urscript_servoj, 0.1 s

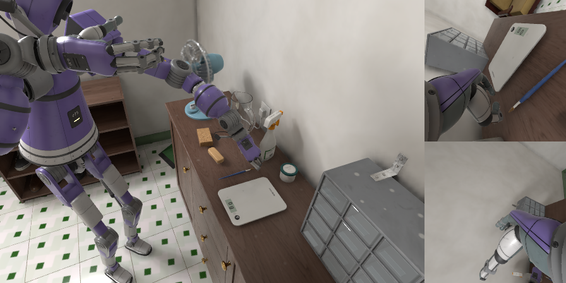R joints 81 49 -23 130 -121 63 -42, 446 -83 660, 30 95 13, 94 -27 -20, 96, tips 15 -12 123, 21 106 124, 4 106 125, -13 107 122. L joints 70 39 -79 57 64 -21 -26, 637 285 48, 34 30 -89, -72 69 -4, 9, tips 18 -30 106, 18 -64 107, 6 -43 74, -10 -40 66. Torso joints 510. Camera 789 -493 820, -31 70 -64, 91 41 0
servoj([1.4171, 0.8484, -0.3959, 2.2735, -2.1070, 1.1002, -0.7385]) # right
rq_move(0) # right
set_thumb([0.015, -0.012, 0.123]) # right
set_index([0.021, 0.106, 0.124]) # right
set_middle([0.004, 0.106, 0.125]) # right
set_ring([-0.013, 0.107, 0.122]) # right
servoj([1.2292, 0.6827, -1.3772, 0.9974, 1.1154, -0.3674, -0.4601]) # left
rq_move(232) # left
set_thumb([0.018, -0.030, 0.106]) # left
set_index([0.018, -0.064, 0.107]) # left
set_middle([0.006, -0.043, 0.074]) # left
set_ring([-0.010, -0.040, 0.066]) # left
set_torso([0.510])

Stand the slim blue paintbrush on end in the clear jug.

servoj([1.2075, 0.6928, -1.3947, 0.9750, 1.2301, -0.3192, -0.5880]) # left
rq_move(230) # left
